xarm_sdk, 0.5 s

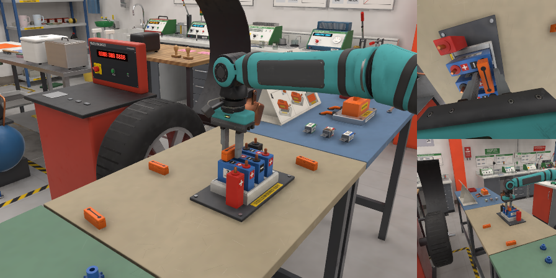R 669 45 118, 0 0 -100, 97 26 0, 32. Camera -43 648 528, 75 -55 -37, -59 -81 0
arm.set_servo_cartesian([669.5, 45.1, 118.5, 180.0, 0.1, 104.9])
arm.set_gripper_position(250)

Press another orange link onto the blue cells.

arm.set_servo_cartesian([674.8, 74.6, 167.4, 180.0, 0.1, 111.6])
